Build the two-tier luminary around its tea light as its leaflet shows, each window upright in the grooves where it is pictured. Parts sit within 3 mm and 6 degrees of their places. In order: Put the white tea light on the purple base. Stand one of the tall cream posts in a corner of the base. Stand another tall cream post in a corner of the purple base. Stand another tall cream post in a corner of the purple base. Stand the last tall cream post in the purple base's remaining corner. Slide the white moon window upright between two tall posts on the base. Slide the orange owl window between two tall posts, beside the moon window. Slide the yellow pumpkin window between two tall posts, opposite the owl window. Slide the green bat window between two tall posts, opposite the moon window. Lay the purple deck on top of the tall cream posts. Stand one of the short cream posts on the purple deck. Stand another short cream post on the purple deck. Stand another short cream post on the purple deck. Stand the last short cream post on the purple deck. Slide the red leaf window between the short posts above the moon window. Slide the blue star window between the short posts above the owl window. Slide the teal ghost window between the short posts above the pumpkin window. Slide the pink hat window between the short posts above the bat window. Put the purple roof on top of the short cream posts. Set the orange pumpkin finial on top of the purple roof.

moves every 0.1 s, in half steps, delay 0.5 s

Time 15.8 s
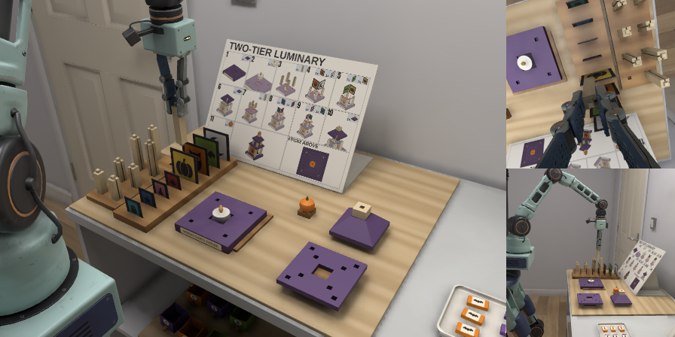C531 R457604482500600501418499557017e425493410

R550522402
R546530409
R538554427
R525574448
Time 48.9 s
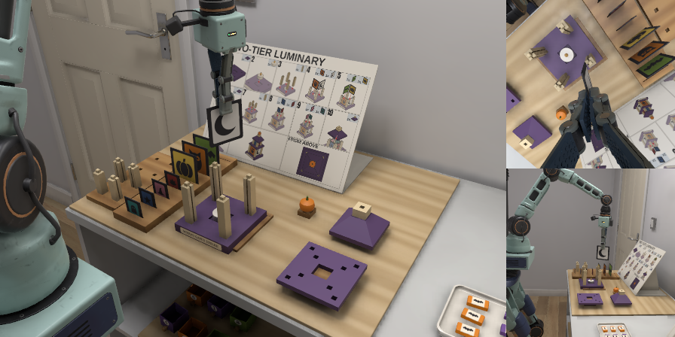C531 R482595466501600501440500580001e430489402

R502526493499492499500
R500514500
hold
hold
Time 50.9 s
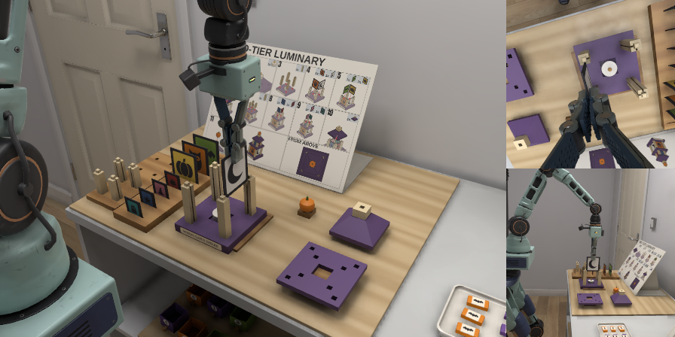C531 R486609446501600500417501556001e433487398

R500562500e510524537
R500562500
R500556500
R500542500
R500528500
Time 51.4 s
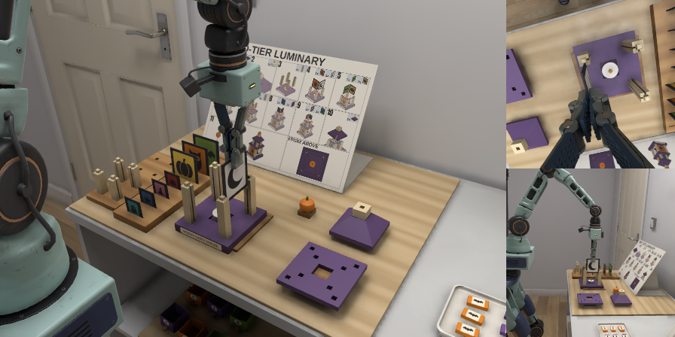C531 R486614446501600500417501556001e434489400

R500512500
hold
hold
hold
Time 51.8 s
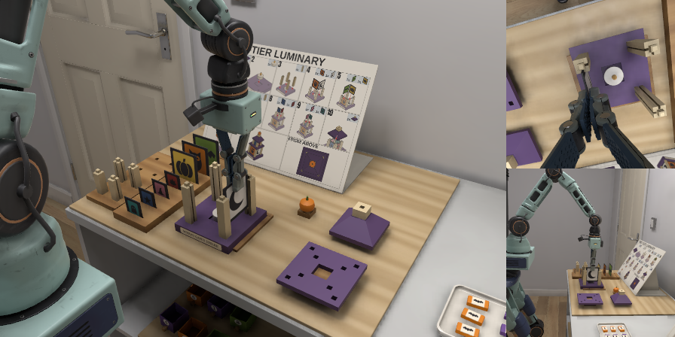C531 R486628446501600499417501556001e438495409

R500500500500500500511
hold
hold
hold
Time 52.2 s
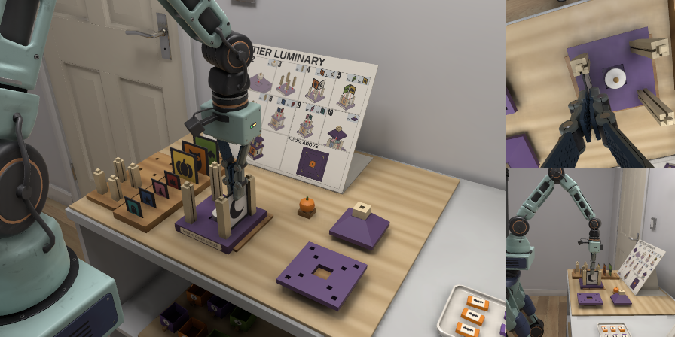C531 R486630446501600500417501556001e439495409

R500498500
R500482500
R500466500
R499456501500506500500
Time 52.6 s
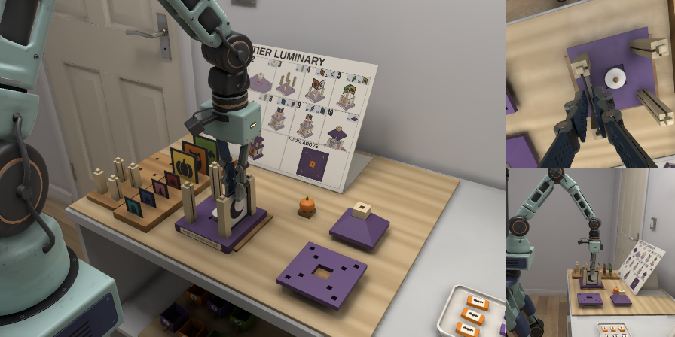C531 R486630446501600500417501556017e439495409

R497456506500514500500
R491468517499524501500
R487480529499532501500
R479492542500536500500
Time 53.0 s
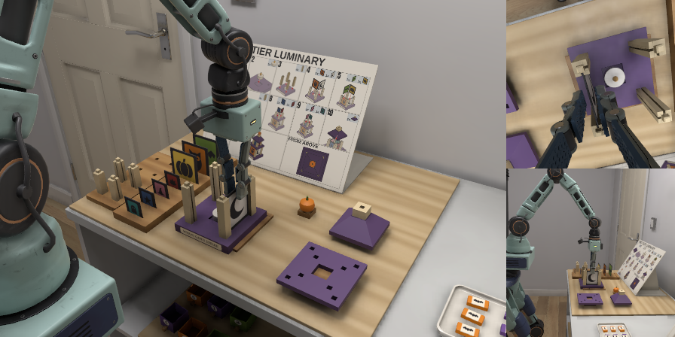C531 R486627446501600500417501556017e437494407

R476498548500536500500
R473500547500536500500
R475500549500536500500
R476498548500536500500
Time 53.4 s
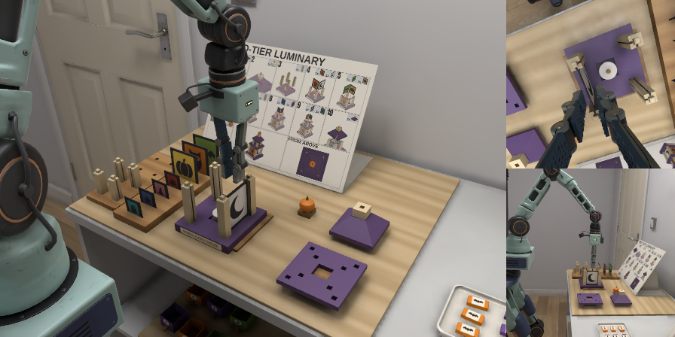C531 R484619449500600500428500569017e434492406

R476500548501536501500
R475500549503536500500
R475500549500536500500
R475498549500536500500
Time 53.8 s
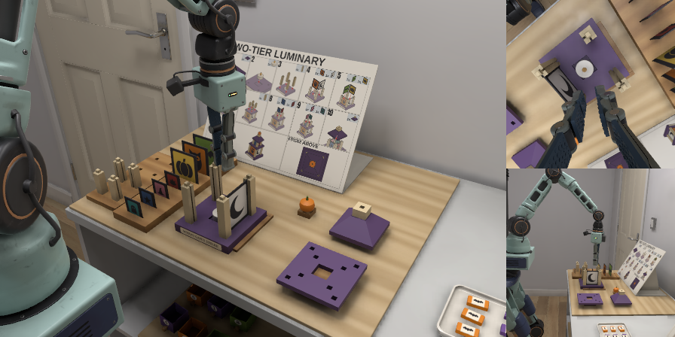C531 R479619460501600499450501586017e429495411

R475500549500536500500e472522529
R475498549501536499500
R475500549500536500500
R476500548500534500500
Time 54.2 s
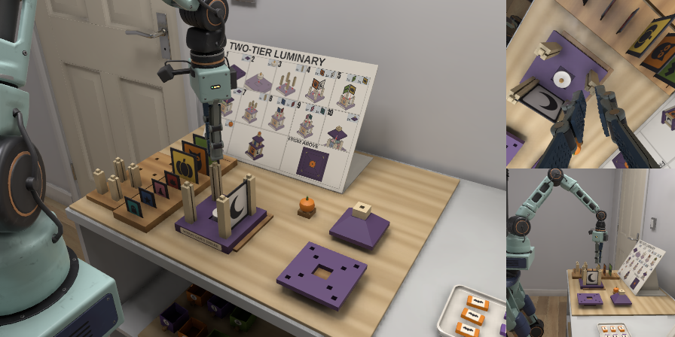C531 R473619470500600500475500597017e425498417

R478500549501536501500
R475498549503536500500
R475500549501536499500
R475502546500536500500
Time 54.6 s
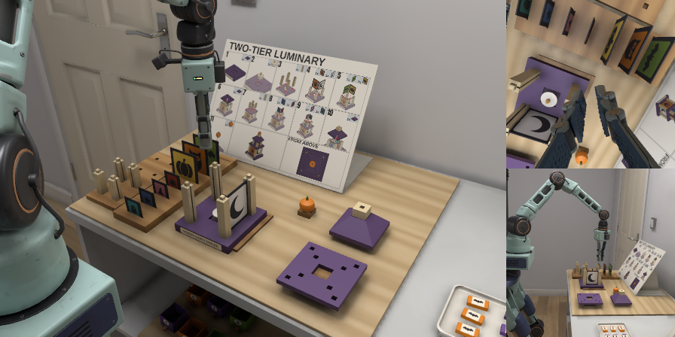C531 R468618481500600499502501600017e420503423

R481506543500536500500
R485516534500534500500
R490526521500532500500
R496532510503522500500
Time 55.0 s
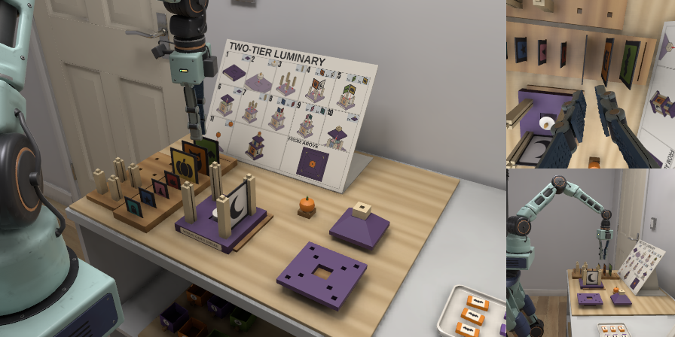C531 R462618492500600500529500596017e416509428

R500530503503510500500
R499518499
hold
R500500500500500500500
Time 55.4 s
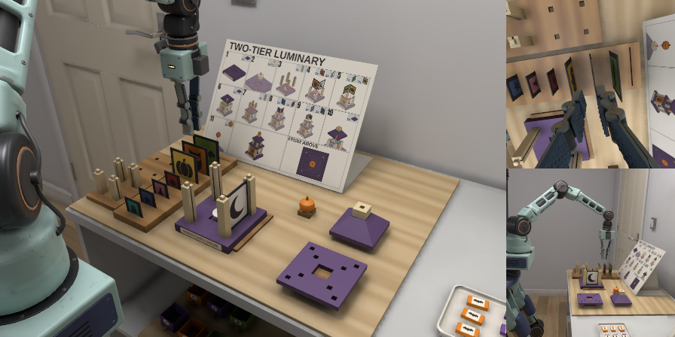C531 R459620499500600499550501586017e414514433

hold
R500502500
R501516501
R501532504
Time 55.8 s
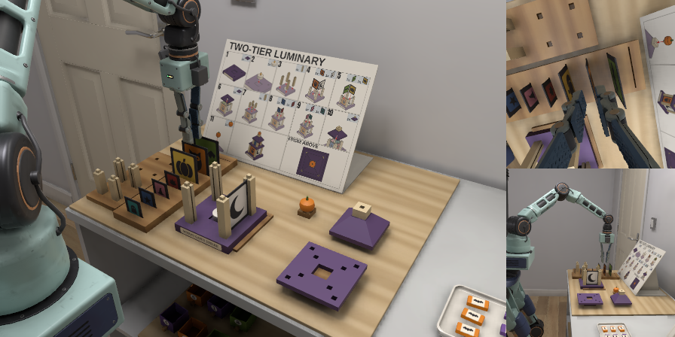C531 R459625500500600500557500582017e413517435

R501540504
R500538503
R500522500
hold
R500500500
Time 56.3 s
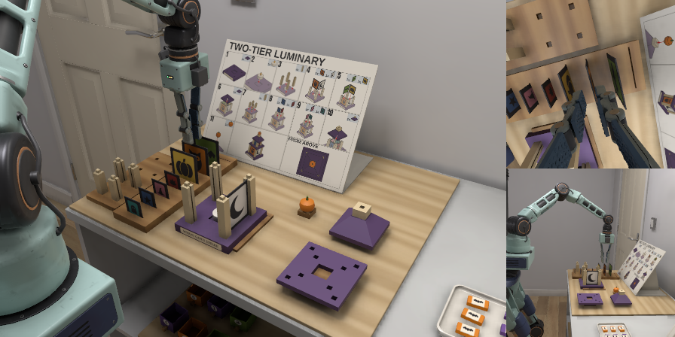C531 R459627500500600500557500582017e413518435

hold
R500500500500500500483
hold
hold
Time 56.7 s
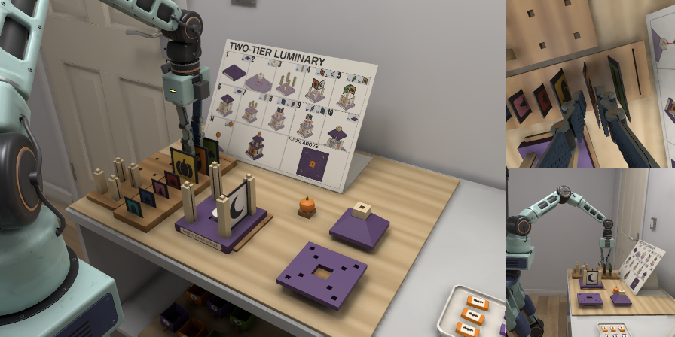C531 R459634500500600500557500582017e414522438

hold
hold
hold
R500490500
R500474500
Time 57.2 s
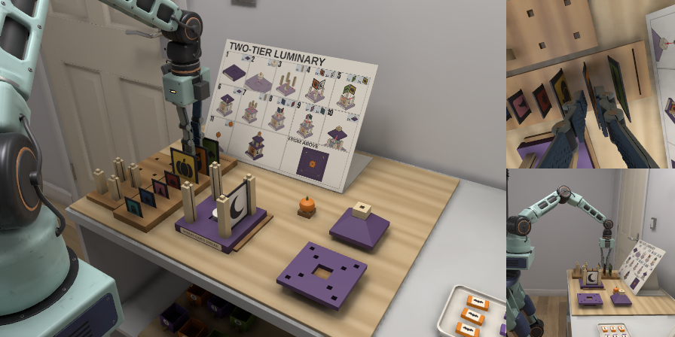C531 R459634500500600500557500582010e414521438

R500452500e490480487
R502432496e489472480
R502418487
R506410472
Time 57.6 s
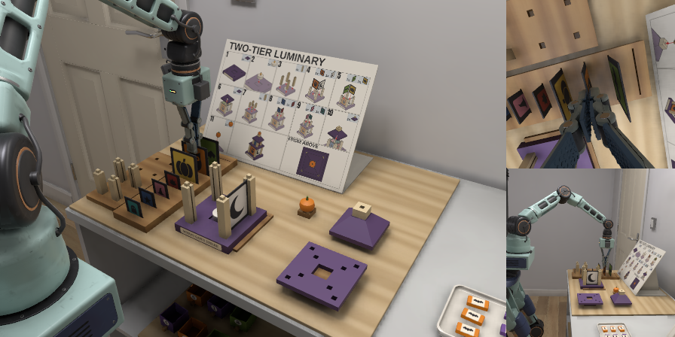C531 R459634500500600500557500582001e414521437

R508412454
R513422435
R517440420
R518456408
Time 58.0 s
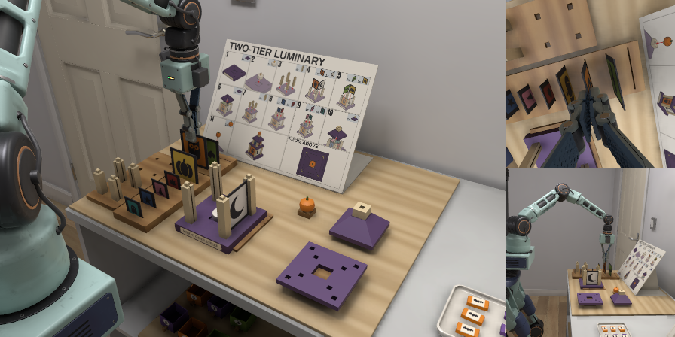C531 R459622500500600500557499582001e412515433

R518470403
R519478399
R522482399
R522482399
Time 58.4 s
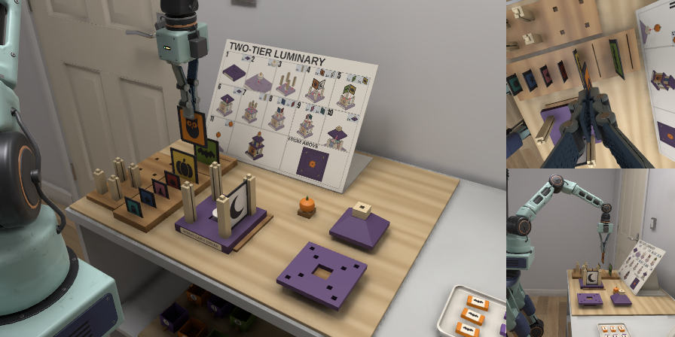C531 R461604488500600501557499582001e412501420

R519484401
R519488404e512470425
R514502425e508480448
R508522462
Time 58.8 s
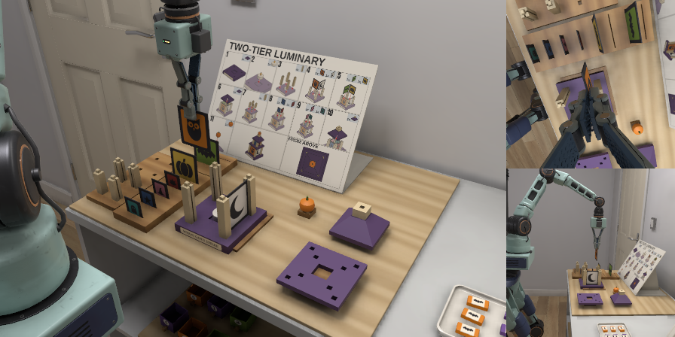C531 R465598467500600501557499582001e414490404

R503526489
R500516500
hold
hold
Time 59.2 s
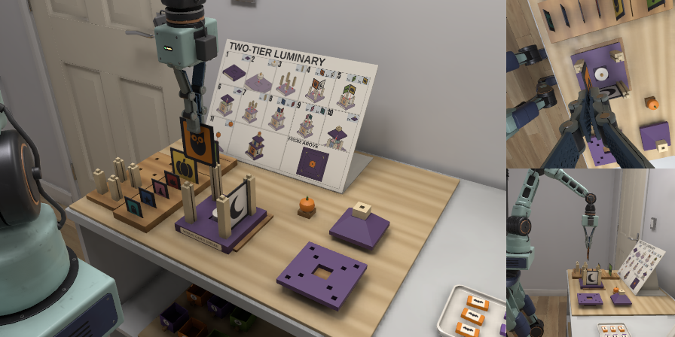C531 R469595446500600501557499582001e417483388

hold
R500514503
R501528504
R501534504
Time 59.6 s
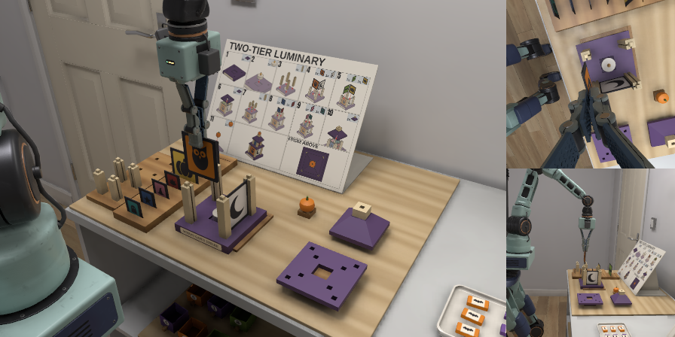C531 R470599443500600500557500582001e417484390

R501528501
R500522500
R500518500
R500516500
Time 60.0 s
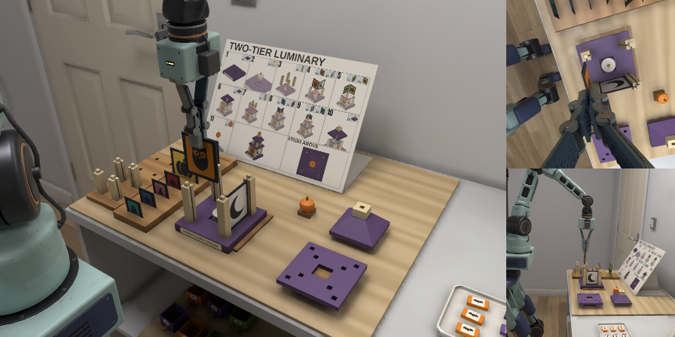C531 R470601443500600500557500582001e416485393

R500514500
hold
hold
R500500500
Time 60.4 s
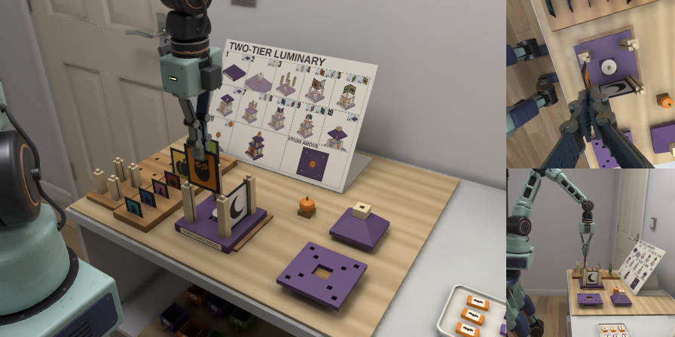C531 R470606444500600500557500582001e416486396

hold
R500504500
R500520500
R500540500
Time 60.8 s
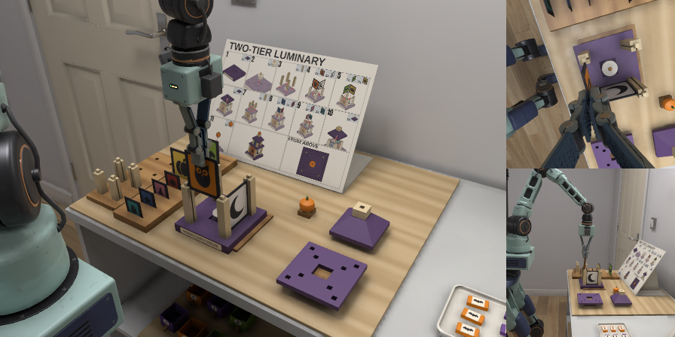C531 R470609444500600500557500582001e417487398

R500554500
R499562499
R500562500
R500558500501500499500
R500542500
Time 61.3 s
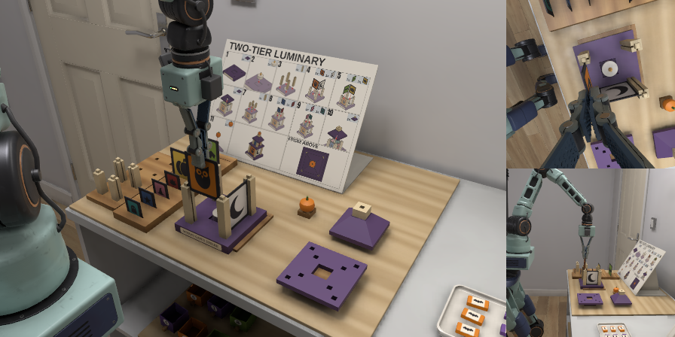C531 R470612444500600500557500582001e417488401

R499526499
hold
R500502500
hold
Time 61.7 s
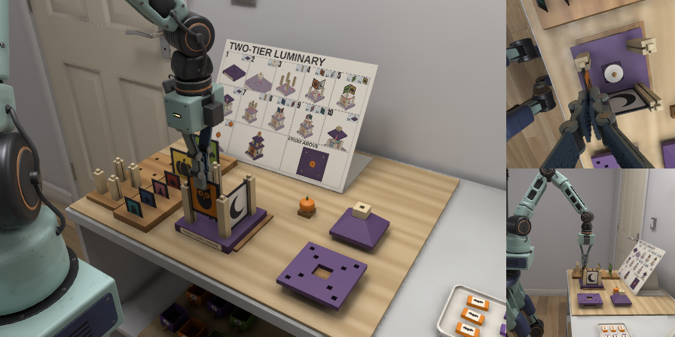C531 R470625444500600500557500582001e419493410

hold
R500502500500500500511
hold
hold
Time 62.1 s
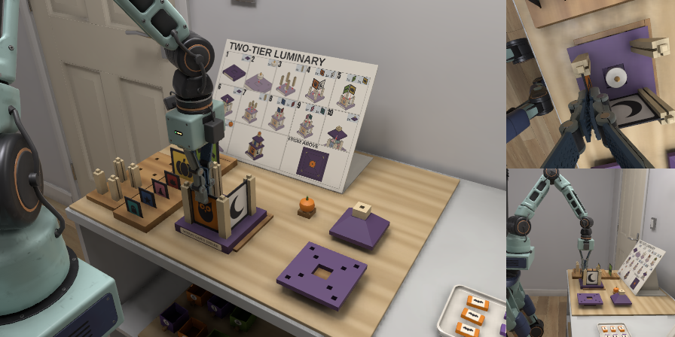C531 R470630444500600500557500582001e420495412

hold
hold
hold
R501488501
R501470501
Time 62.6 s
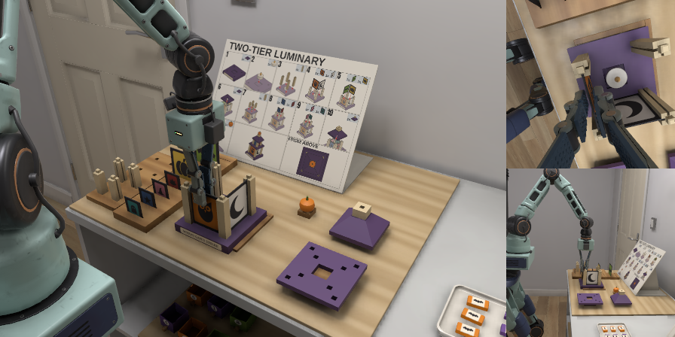C531 R470631444500600500557500582017e420495412

R498450504
R496436510
R486446535
R474472572e471514522
R464496598
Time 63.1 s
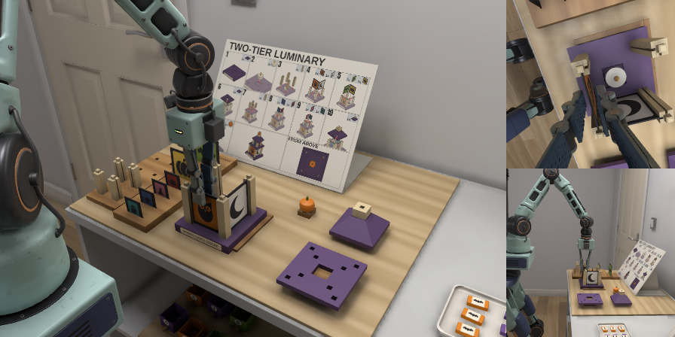C531 R470627444500600500557500582017e420493410

R461508607
R462510605
R464510604
R462512605
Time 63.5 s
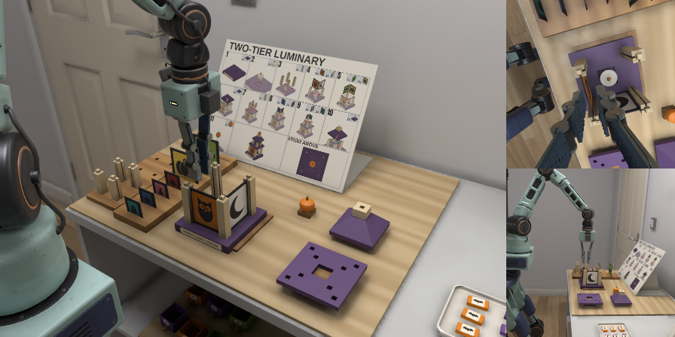C531 R468617449500600501557499582017e417490405

R464514601
R471522577
R485534542
R498530513
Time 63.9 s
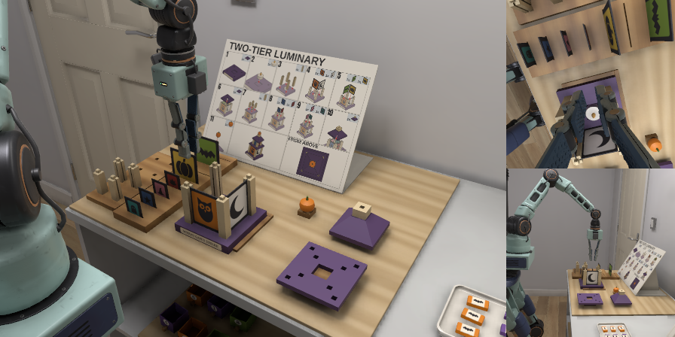C531 R459618475501600499557500582017e410501420

R501516501
hold
hold
hold
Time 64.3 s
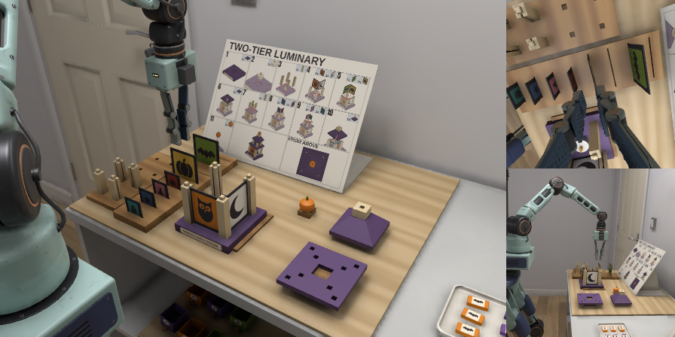C531 R453623491501600499557500582017e408511429

R500516500
R499534501
R501544501
R501540501
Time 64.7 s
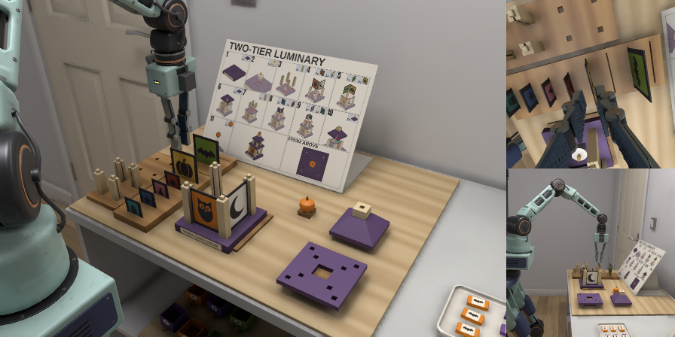C531 R453625492500600500557500582017e409511430

R500524500
hold
hold
R500500500500500500483
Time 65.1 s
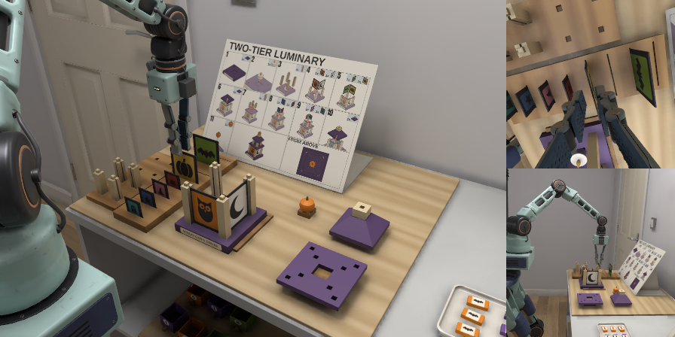C531 R453631492501600500557500582017e409514432

hold
hold
hold
hold
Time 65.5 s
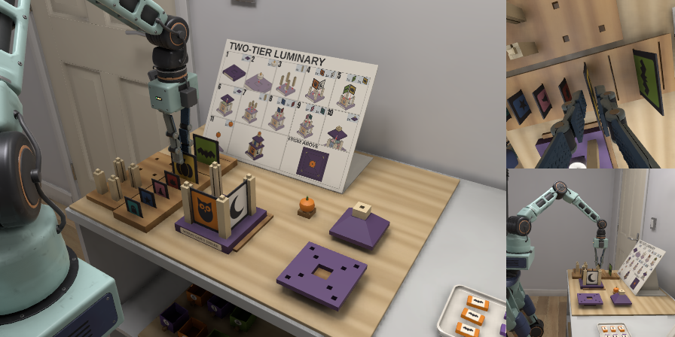C531 R453634492500600500557500582017e409515433

hold
R500496500
R500480500
R500464500500498500500
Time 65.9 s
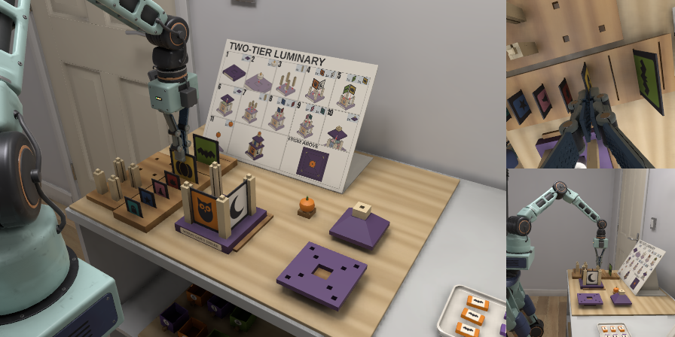C531 R453634492500600500557500582001e409515433

R500456500500488500500
R500456500500476500500
R500452500500468500500e502480482
R501450499499464501500
R503452497499464501500
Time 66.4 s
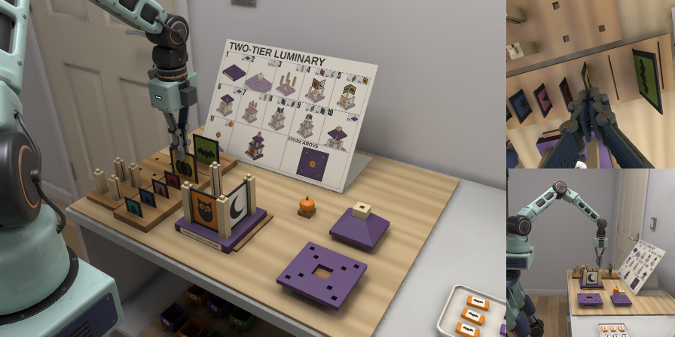C531 R453632492501600500557500582001e409513431

R506454497500462500500
R504452496500462500500
R506452494500462500500
R509454492500462500500
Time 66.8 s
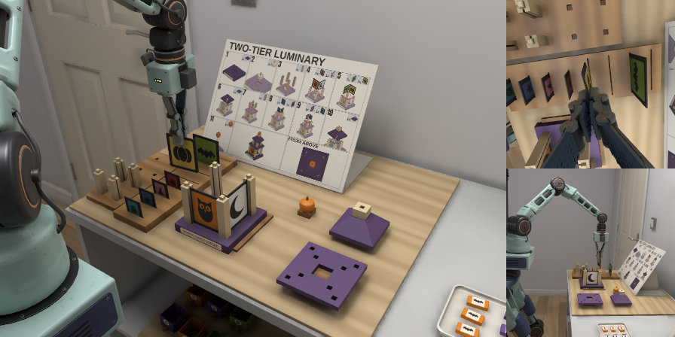C531 R453623492501600501543499590001e409509428

R510456490500462500500
R512456489500462500500
R513458488499464501500
R514460486497464500500
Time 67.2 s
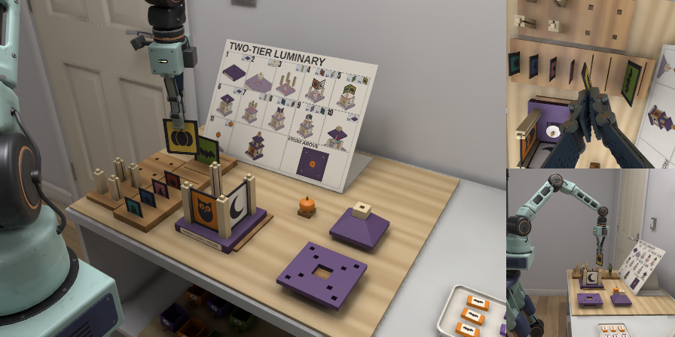C531 R454611491500600500513500599001e413503422

R516460485500462500500
R517460483500462500500
R520460481500462500500
R520462483500462500500
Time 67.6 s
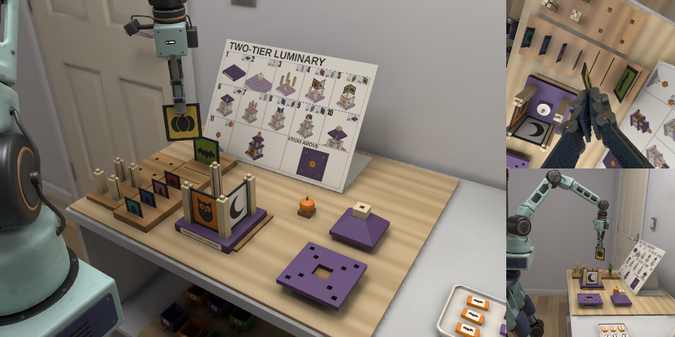C531 R456601489500600501484499599001e416498417

R523464481499462499500
R523464478500464500500
R525464477500464500500
R526464475499462501500
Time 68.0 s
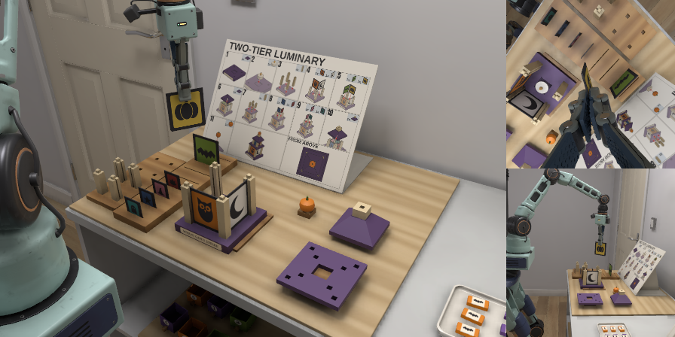C531 R460592485500600500457500590001e419494411

R529466475497462500500
R526468475500462500500
R526470475500464500500
R526472475500464500500
